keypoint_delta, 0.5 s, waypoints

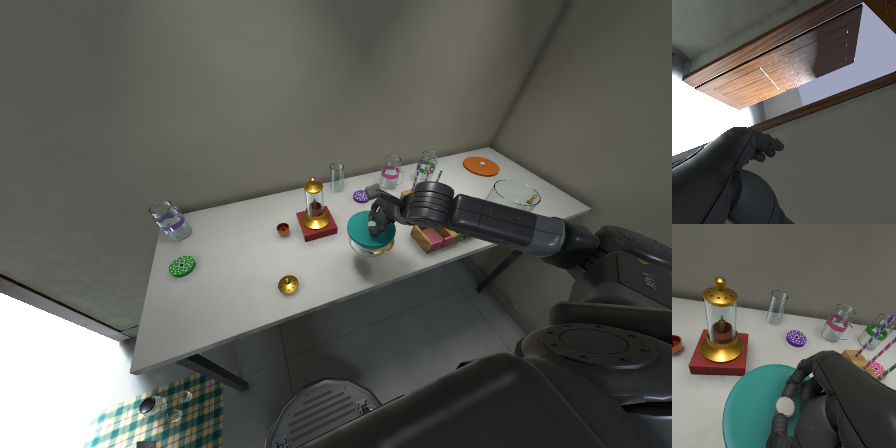R 97 451 408, -35 94 2, 7 1 100, 8, tips 18 30 107, 19 62 109, 6 45 62, -10 44 56, -22 42 51. L -584 166 -57, -11 -18 98, 97 -24 6, 96, tips 15 12 123, 21 -106 124, 4 -106 125, -13 -107 122, -28 -104 102. Base. Head -20 46. Camera 613, 0 73 68, 100 -1 0

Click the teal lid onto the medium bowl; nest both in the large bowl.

R531485505501501507500501490t502521487i504478485m500500500r500500500l500500500 L500500500500500500500500500 B500500500 E503500
